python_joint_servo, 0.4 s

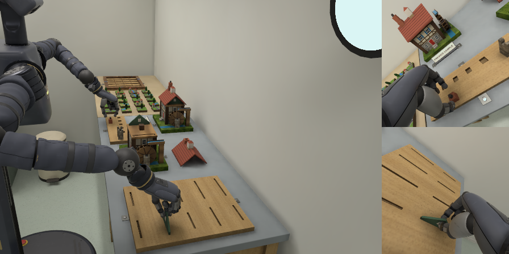R joints 110 105 -126 102 71 -36 16, 422 -572 909, 6 -1 -100, 98 -17 6, 0, tips 15 38 125, 16 56 126, 6 44 74, -10 40 65, -21 39 59. L joints 91 76 -118 139 31 -58 77, 404 254 914, 0 -1 -100, -100 10 0, 19, tips 15 -23 125, 15 -70 125, 6 -43 74, -10 -40 66, -22 -39 59. Torso joints 716. Base. Camera 163 -1264 1499, 39 84 -39, 92 -39 6
right.servo_j([1.918, 1.837, -2.197, 1.787, 1.231, -0.620, 0.284])
right.gripper.move(0.000)
right.move_thumb(0.015, 0.038, 0.125)
right.move_index(0.016, 0.056, 0.126)
right.move_middle(0.006, 0.044, 0.074)
right.move_ring(-0.010, 0.040, 0.065)
right.move_little(-0.021, 0.039, 0.059)
left.servo_j([1.595, 1.331, -2.068, 2.431, 0.541, -1.017, 1.349])
left.gripper.move(0.019)
left.move_thumb(0.015, -0.023, 0.125)
left.move_index(0.015, -0.070, 0.125)
left.move_middle(0.006, -0.043, 0.074)
left.move_ring(-0.010, -0.040, 0.066)
left.move_little(-0.022, -0.039, 0.059)
torso.move(0.716)
base.move(0.000, 0.000, 0.000)

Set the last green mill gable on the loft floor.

right.servo_j([1.914, 1.858, -2.086, 1.847, 1.305, -0.725, 0.192])
right.move_thumb(0.015, 0.039, 0.124)
right.move_index(0.016, 0.054, 0.125)
right.move_middle(0.006, 0.044, 0.072)
left.servo_j([1.595, 1.331, -2.068, 2.430, 0.541, -1.016, 1.349])
left.move_middle(0.006, -0.044, 0.074)
left.move_little(-0.021, -0.039, 0.059)
